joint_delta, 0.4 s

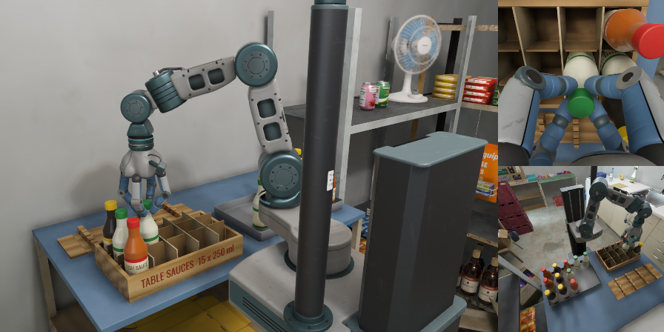R joints 10 -62 7 110 0 62 7, 431 244 177, 0 0 -100, 70 72 1, 18, tips 0 -19 155, 19 0 155, 0 19 155, -19 0 156. Torso joints 590. Base. Camera -469 641 613, 73 -60 -32, -63 -78 1

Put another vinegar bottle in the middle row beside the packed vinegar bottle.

R501499505507499486501507t500495500i505500500m500505500r495500500
